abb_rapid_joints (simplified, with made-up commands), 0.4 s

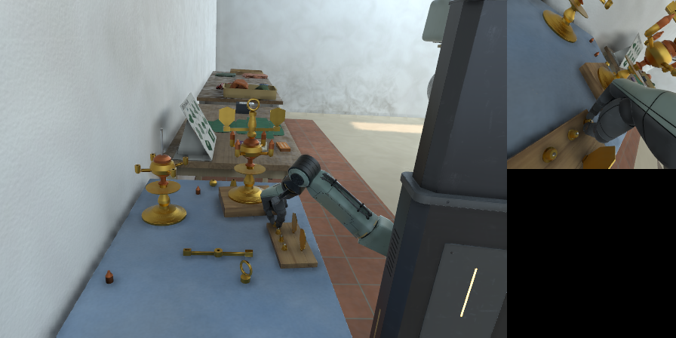R joints -78 -3 127 -29 -95 20, 264 383 35, 17 -13 -98, 73 69 4, 0, tips 19 43 148, 22 68 150, 8 52 82, -13 49 72. Torso joints 569. Base. Camera -787 351 602, 93 10 -35, 13 -99 5
MoveAbsJ [-77.5,-2.6,127.5,-29.5,-94.8,19.9], v10, fine, tool0;
g_MoveTo 0.0;
Set_thumb [18.8,42.6,148.1];
Set_index [21.8,68.2,149.7];
Set_middle [7.9,52.2,81.7];
Set_ring [-13.4,49.0,72.4];
Set_torso [568.9];
Set_base [0.0,0.0,0.0];

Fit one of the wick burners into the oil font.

MoveAbsJ [-79.4,4.7,125.3,-32.2,-100.3,18.4], v150, fine, tool0;
Set_thumb [20.4,48.4,147.2];
Set_index [22.0,64.3,148.8];
Set_middle [8.0,53.4,76.8];
Set_ring [-13.4,50.0,69.4];
Set_base [-0.1,0.0,0.0];
